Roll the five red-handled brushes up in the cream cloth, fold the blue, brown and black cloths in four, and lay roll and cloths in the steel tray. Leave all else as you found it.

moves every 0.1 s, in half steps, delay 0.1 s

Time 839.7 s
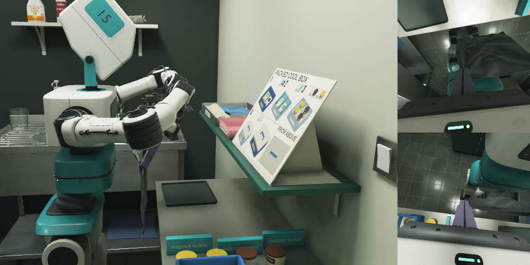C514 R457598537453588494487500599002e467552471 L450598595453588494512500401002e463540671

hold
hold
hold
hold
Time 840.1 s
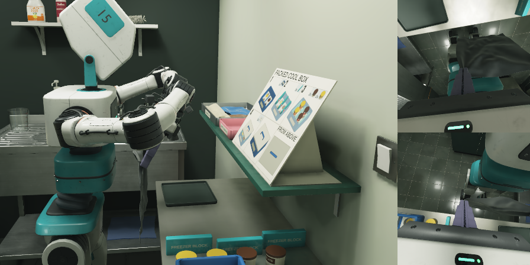C514 R457598537453588494487500599002e467552471 L450598595453588494512500401002e463540671

hold
hold
hold
R500512500 L500514500
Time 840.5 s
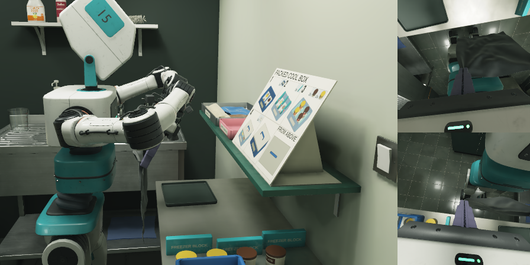C514 R457598537453588494487500599002e467552471 L450598595453588494512500401002e463540671

R500526498 L500528500
R500536498 L500538500
R500542498 L500542500
R500548498 L498546500e504516501
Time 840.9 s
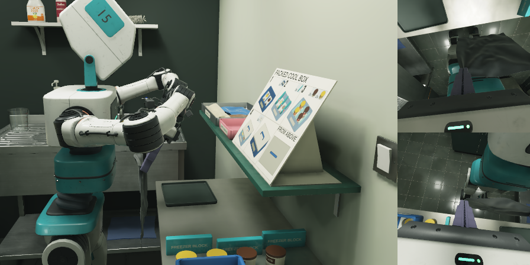C514 R457603537453588494487500599002e467554470 L450603595453588494512500401002e464543672

R499550496 L498548500
R500550498 L500550500
R500550498 L500552500
R500550500 L500550500
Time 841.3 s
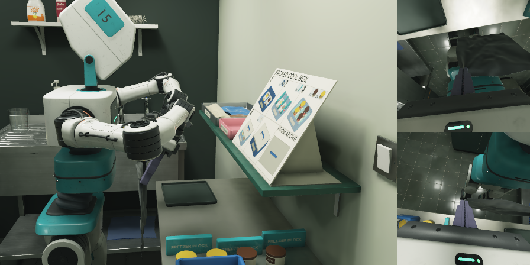C514 R457615537453588494487500599002e467560469 L450615595453588494512500401002e465549672

R502548498 L500548500
R504548499 L502548500500500498500e505516497
R504548501502500498500 L504548499
R507548503 L508548500500500498500
